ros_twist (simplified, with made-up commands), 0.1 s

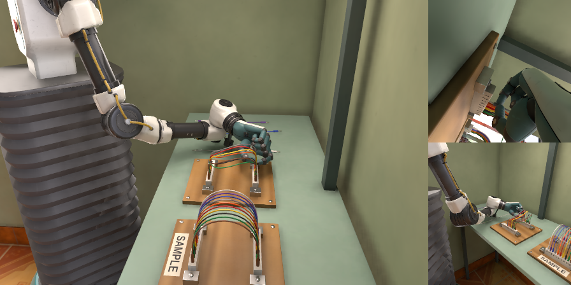R 333 -532 47, -62 -73 -29, 76 -65 0, 0, tips 17 38 106, 19 52 109, 7 45 62, -10 43 56, -22 42 51. Base. Camera -226 -1154 513, 51 74 -44, 82 -57 -1

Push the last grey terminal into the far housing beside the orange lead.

twist: {linear: {x: 0.013, y: 0.004, z: -0.022}, angular: {x: 0.09, y: -0.17, z: 0.00}}
gripper: {position: 0.000}
thumb: {thumb_x: 0.000, thumb_y: 0.000, thumb_z: 0.000}
index: {index_x: 0.000, index_y: 0.000, index_z: 0.000}
middle: {middle_x: 0.000, middle_y: 0.000, middle_z: 0.000}
ring: {ring_x: 0.000, ring_y: 0.000, ring_z: 0.000}
little: {little_x: 0.000, little_y: 0.000, little_z: 0.000}
cmd_vel: {linear: {x: 0.000, y: 0.000}, angular: {z: 0.00}}
